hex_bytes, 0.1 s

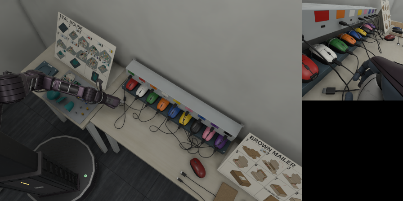R -160 1215 591, 17 88 45, 90 4 -42, 15, tips 14 20 91, 14 59 92, 5 37 63, -8 33 55, -18 33 50. Base. Camera 1293, 2 90 43, 100 -2 0

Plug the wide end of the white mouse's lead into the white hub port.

8357B28A4810760767D10800800800800800800800800800800800800800800800800800800
